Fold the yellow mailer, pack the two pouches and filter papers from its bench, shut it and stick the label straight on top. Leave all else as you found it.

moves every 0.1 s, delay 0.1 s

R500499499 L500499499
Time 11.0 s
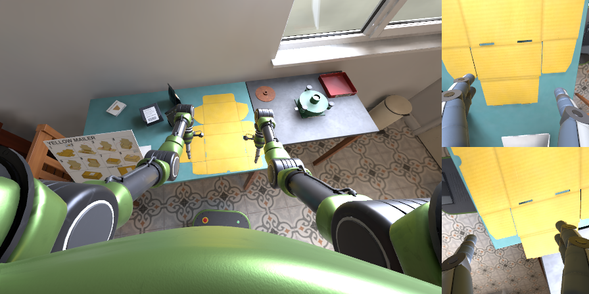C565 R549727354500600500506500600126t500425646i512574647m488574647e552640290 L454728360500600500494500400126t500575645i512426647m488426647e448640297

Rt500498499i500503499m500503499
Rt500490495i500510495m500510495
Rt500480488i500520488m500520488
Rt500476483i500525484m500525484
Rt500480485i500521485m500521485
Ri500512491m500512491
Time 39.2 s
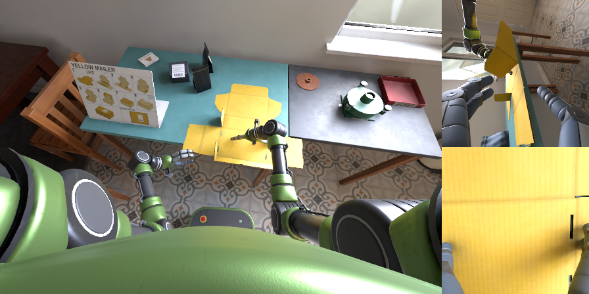C565 R540710358504597524599498489126t500397626i512602629m488602629e554653257 L455707331594512531488599496073t500546646i512456647m488456647e446654245

Rt500505504 L491555506502498493500
L498551510502498494500
L504539517
L506526525500499498500
L507513532500499499500
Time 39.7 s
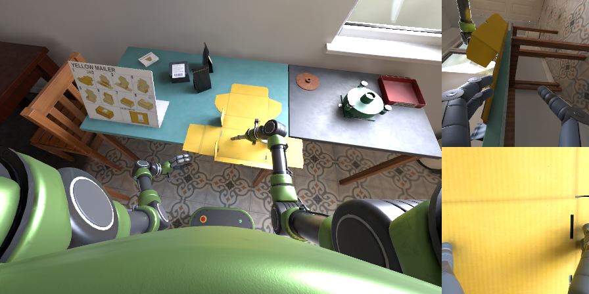C565 R540710358504597524599498489126t500397627i512602629m488602628e554653257 L454726336594503533497600499073t500546646i512456647m488456647e437653260

L506504535500499500500
L505500527
hold
hold
hold
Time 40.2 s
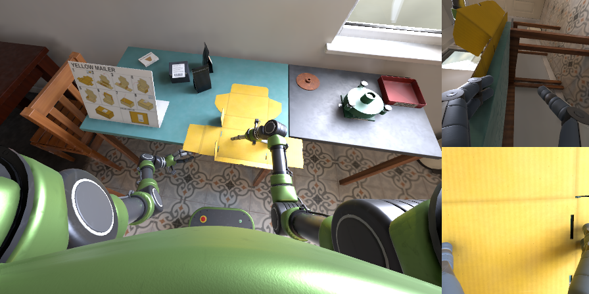C565 R540710358504597524599498489126t500397627i512602629m488602628e554653257 L455727346594503534497600499073t500546646i512456647m488456647e434651269

hold
hold
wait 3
L502481500499500501500
L504462499499499502500
L508446498499500504500
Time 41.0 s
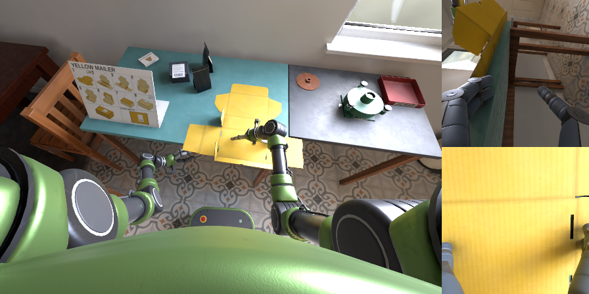C565 R540710358504597524599498489126t500397627i512602629m488602628e554653257 L456724346594504534497600498073t500546646i512456647m488456647e436652264

L512442497498501505500
L519442497498503507500
L525444497497505508500
L533449499498508509500
L539455501499512509500i500498500
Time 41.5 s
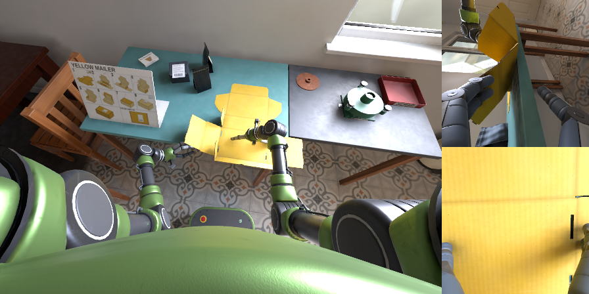C565 R540710358504597524599498489126t500397627i512602629m488602628e554653257 L463700344594515530486599495072t500546646i512458647m488456647e443654251

L546463505501517508500i500497500
L550471509503521507500
L553479510505524508500i500496499
L553485508505524510500
L549490502504517516500
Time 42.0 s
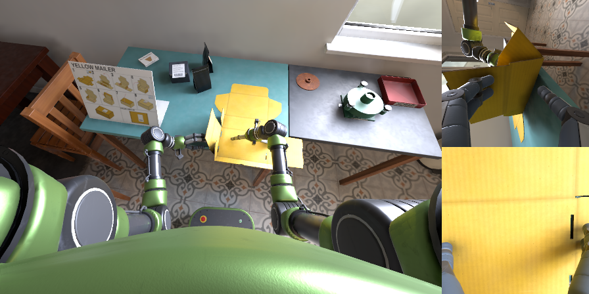C565 R540710358504597524599498489126t500397627i512602629m488602628e554653257 L481689346597525507475597504073t500546646i512456646m488456647e443653258

L539493498503507520500
L510497497501498512500
L479502499498493500500i500498501
L456509498497488489500
L448515495498485485500i500500501
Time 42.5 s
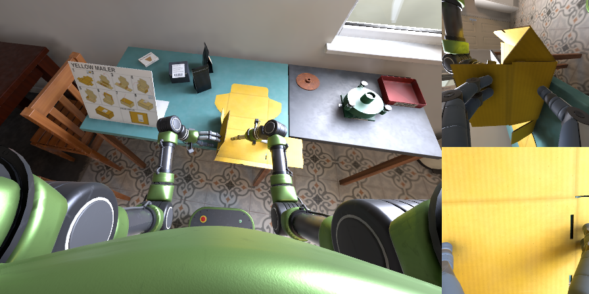C565 R540710358504597524599498489126t500397627i512602629m488602628e554653257 L485688346593536503464593506074t500546646i512453646m488456647e443653257

L450519487500483486500
L454522479501483489500i500502500
L460521469501484493500
L467520464500486497500i500502500
L479513471500490499500i500501500
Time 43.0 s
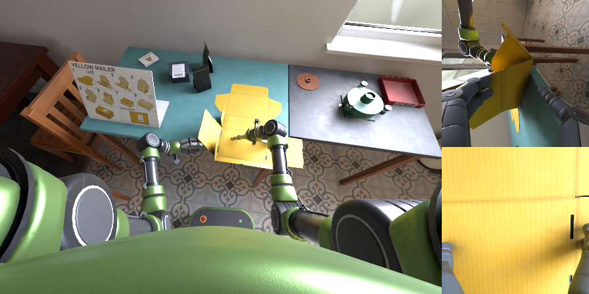C565 R540710358504597524599498489126t500397627i512602629m488602628e554653257 L466695337594522524477597499073t500546646i512455647m488456647e446654244

L489507483
L497503494
hold
hold
hold
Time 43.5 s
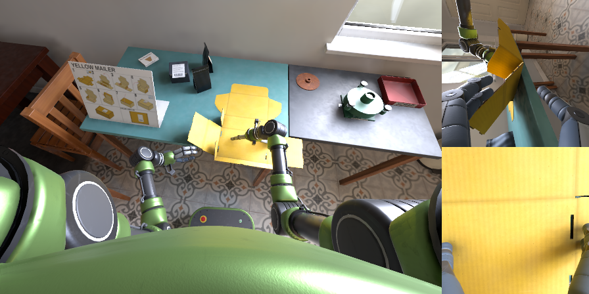C565 R540710358504597524599498489126t500397627i512602629m488602628e554653257 L463697333593522529478597498073t500546646i512455647m488456647e448653239

R501495497500498499500t500511507i500491505m500487508 L501484504490489496500t500508500i500492500m500491500
R503477497501497498500t500513510i500487508m500486509 L502469508481479493500t500517500i500483500m500483500
R512464499506491496500t500513509i500487508m500486509 L503455511473470490500t500524500i500476500m500479500
R522457502513485493500t500512508i500488508m500488508 L504451511470467490500t500521500i500480500m500482500
R533458503519478490500t500511507i500488508m500488508 L504450511469466491500i500487500m500486500
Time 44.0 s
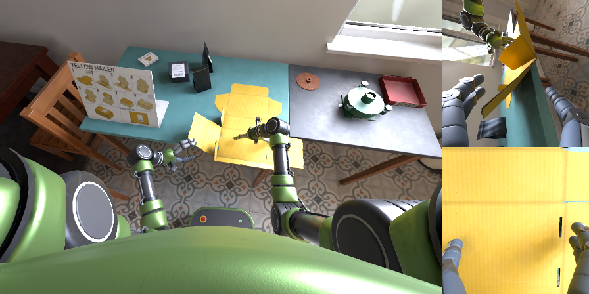C565 R544699358506595532600494499126t500412637i512587639m488587639e554653254 L464683337582525551493593465121t500571646i512431647m488434647e449652234

R540463504523472487500t500512508i500488508m500488508 L506451511469466493500t500507499i500493499m500490499
R543468506525469485500t500511507i500488507m500488507 L511457512469466494500t500503500
R542472506526467484500t500511505i500488504m500488504 L518464513469466494500
R538476506526466483500t500512502i500488502m500487502 L528474515469465495500i500499500
R534479505526466483500t500511501i500488501m500489501 L537482515469465495500
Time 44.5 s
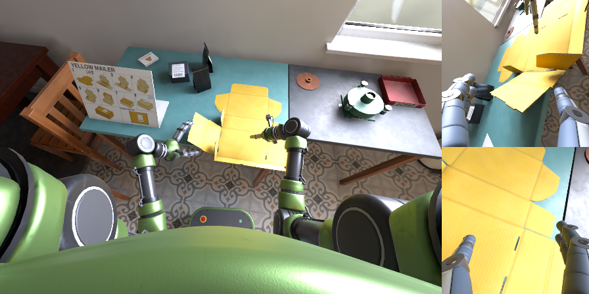C565 R559687361503579562590471532125t500427646i512570647m488570647e555653249 L468669342558544568521573435126t500575646i512426646m488426647e446652233

R528483504525465483500t500512500i500488500m500488500 L546491514468465495500
R524486504525465483500t500512500i500488500m500489500 L553498513468465495500
R521488505524465483500t500511500i500489500m500489500 L558504509468465495500
R520489505523465483500t500511500i500488500m500489500 L561508504468465496500
R519490505523464483500t500511500i500488500m500489500 L562510497468466496500
